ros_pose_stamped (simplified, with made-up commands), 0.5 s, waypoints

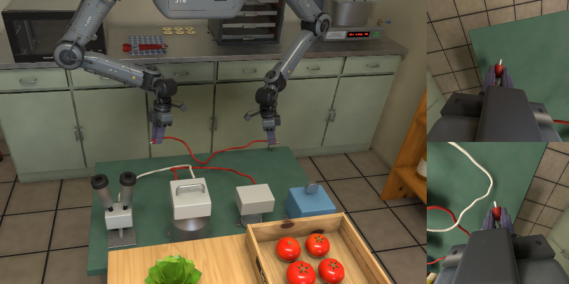R 153 -175 149, 14 -19 -97, -89 -45 -4, 16. L 123 315 76, 13 22 -97, 93 -37 4, 16. Base. Camera 1336 -236 966, -80 19 -57, 20 98 5
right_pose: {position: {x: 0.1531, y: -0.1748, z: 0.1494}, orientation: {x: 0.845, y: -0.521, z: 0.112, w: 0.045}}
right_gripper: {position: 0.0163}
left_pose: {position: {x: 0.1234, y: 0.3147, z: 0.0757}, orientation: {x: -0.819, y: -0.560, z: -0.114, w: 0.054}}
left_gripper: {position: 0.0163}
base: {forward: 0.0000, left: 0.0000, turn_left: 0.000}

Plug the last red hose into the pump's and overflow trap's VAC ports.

right_pose: {position: {x: 0.2159, y: -0.0555, z: 0.1813}, orientation: {x: 0.951, y: -0.285, z: 0.123, w: -0.010}}
right_gripper: {position: 0.0002}
left_pose: {position: {x: 0.1966, y: 0.3015, z: 0.0822}, orientation: {x: -0.941, y: -0.313, z: -0.133, w: -0.008}}
left_gripper: {position: 0.0003}
base: {forward: -0.0001, left: -0.0001, turn_left: 0.000}
